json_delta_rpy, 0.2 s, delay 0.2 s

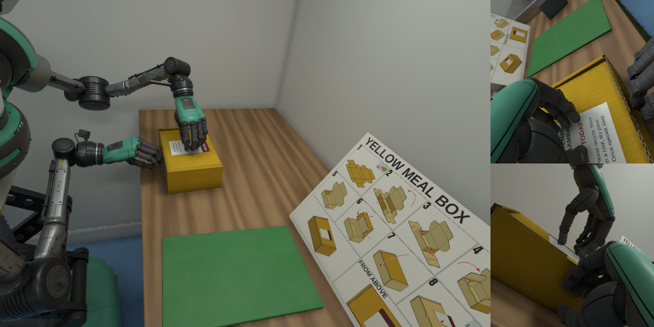R 403 71 842, 71 -4 -71, 70 -5 71, 16, tips 15 31 124, 21 62 125, 4 62 126, -13 63 121, -27 65 109. L 501 75 895, 1 -7 -100, -11 99 -7, 28, tips 13 -26 124, 21 -69 125, 4 -70 125, -13 -70 122, -27 -72 110. Base. Camera 337 -627 1350, 39 72 -58, 91 -38 13

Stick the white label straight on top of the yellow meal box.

{"right": {"grip": 0.17}, "left": {"position": {"x": -11.5, "y": 0.6, "z": -0.6}, "grip": 0.33}}
